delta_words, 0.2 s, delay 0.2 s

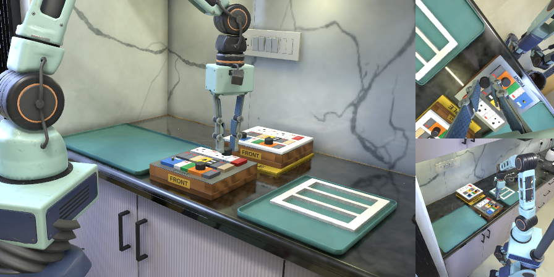R 55 301 1000, 1 100 0, -91 1 -41, 23. Base. Camera 421, 1 28 96, 100 -3 0

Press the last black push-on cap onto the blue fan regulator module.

R left 95 away 46 ccw 22 tipleft 1 close 9
